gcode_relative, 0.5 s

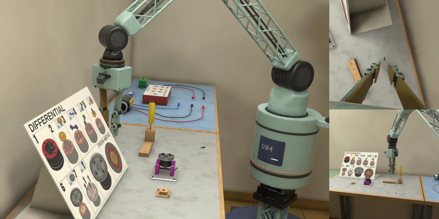R 835 -327 71, 0 0 -100, 17 -99 0, 30. Base. Camera 1839 758 584, -74 -61 -28, -65 76 7

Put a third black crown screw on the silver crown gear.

G91 G1 X-0.3 Y0.1 Z-28.8 A0.0 B0.0 C0.0 S14.0
